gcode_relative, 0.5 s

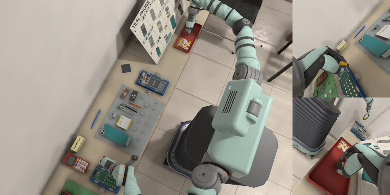R 412 -508 8, -14 5 -99, 4 100 4, 0, tips 15 30 90, 15 47 91, 5 37 53. L 474 337 121, 0 0 -100, -100 1 0, 5, tips 12 -30 104, 19 -49 106, 4 -47 105. Base. Camera 309 306 1257, 13 -26 -96, -91 -42 0

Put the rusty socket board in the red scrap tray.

T1 G91 G1 X-0.1 Y-0.8 Z-6.2 A0.0 B0.0 C0.0 S0.4
T2 G91 G1 X0.0 Y0.0 Z0.0 A0.0 B0.0 C0.0 S0.0
